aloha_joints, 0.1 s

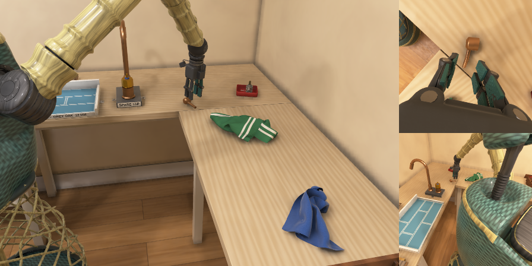R joints 134 21 1 90 -14 -42 109, 810 -399 936, 4 9 -100, 91 -41 0, 42. Torso joints 636. Base. Camera -522 -1013 1604, 79 34 -52, 41 -91 3
[2.332, 0.373, 0.010, 1.576, -0.251, -0.725, 1.911, 0.37, 0.636, 0.000, 0.000, 0.000]

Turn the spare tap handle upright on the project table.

[2.302, 0.366, 0.006, 1.573, -0.245, -0.692, 1.915, 0.37, 0.636, 0.000, 0.000, 0.000]
